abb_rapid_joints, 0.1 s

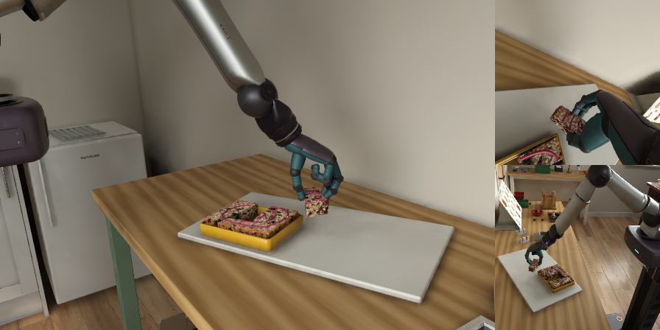R joints 2 61 -14 93 -11 -9 31, 620 -134 89, -1 1 -100, 91 -42 -1, 35, tips 15 21 125, 24 71 125, 7 71 125, -10 42 57, -21 41 52. Torso joints 876. Camera 72 -752 386, 51 82 -27, 84 -55 -6
MoveAbsJ [2.0,60.6,-14.4,93.5,-11.1,-8.6,31.1], vmax, fine, tool0;
g_MoveTo 35.2;
Set_thumb [15.0,21.0,124.5];
Set_index [24.1,71.0,125.0];
Set_middle [6.7,71.4,125.4];
Set_ring [-9.6,41.6,56.9];
Set_little [-21.4,40.7,51.6];
Set_torso [876.0];

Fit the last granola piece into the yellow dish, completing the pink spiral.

MoveAbsJ [-21.7,62.8,-32.0,102.4,12.8,-4.8,42.1], vmax, fine, tool0;
g_MoveTo 20.1;
Set_thumb [15.4,29.5,123.3];
Set_index [23.7,66.8,124.2];
Set_middle [6.4,67.0,124.3];
Set_ring [-10.6,42.5,56.0];
Set_little [-21.1,40.8,51.5];
